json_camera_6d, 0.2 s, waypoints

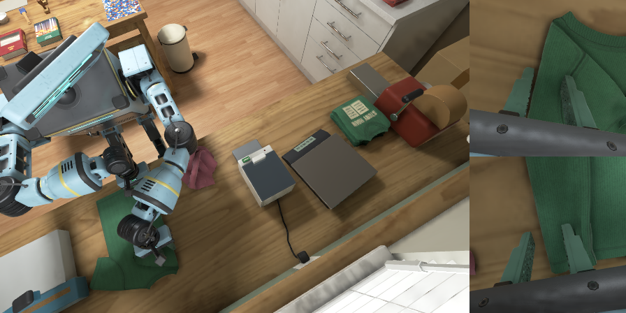R -349 119 892, 13 52 85, -88 46 -14, 33. L -238 328 791, 19 59 78, -88 46 -13, 33. Base. Camera 874, -7 -41 -91
{"right": {"position": [-0.349, 0.119, 0.892], "rotation": [0.457, 0.726, -0.514, -0.879, 0.455, -0.139], "gripper": 0.033}, "left": {"position": [-0.238, 0.328, 0.791], "rotation": [0.436, 0.662, -0.610, -0.880, 0.457, -0.132], "gripper": 0.033}, "base": [0.000, 0.000, 0.000]}

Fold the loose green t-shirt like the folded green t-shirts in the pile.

{"right": {"position": [-0.349, 0.124, 0.903], "rotation": [0.457, 0.726, -0.513, -0.879, 0.456, -0.139], "gripper": 0.033}, "left": {"position": [-0.237, 0.335, 0.801], "rotation": [0.429, 0.663, -0.614, -0.884, 0.447, -0.136], "gripper": 0.033}, "base": [0.000, 0.000, 0.000]}
